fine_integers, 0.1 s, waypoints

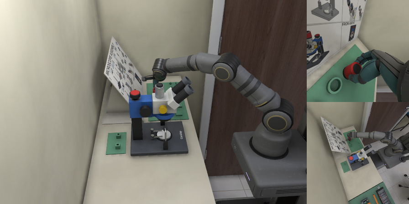R 487 -408 864, 0 0 -100, 0 -100 0, 34, tips 13 17 104, 20 63 105, 5 64 105. Base. Camera 559 763 1597, -4 -82 -57, -100 6 -2
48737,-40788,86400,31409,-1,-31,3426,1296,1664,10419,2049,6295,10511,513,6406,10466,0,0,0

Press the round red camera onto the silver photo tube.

48733,-40012,89343,31447,203,43,1965,1401,3950,9824,1858,5085,10308,541,5196,10190,19,-1,0
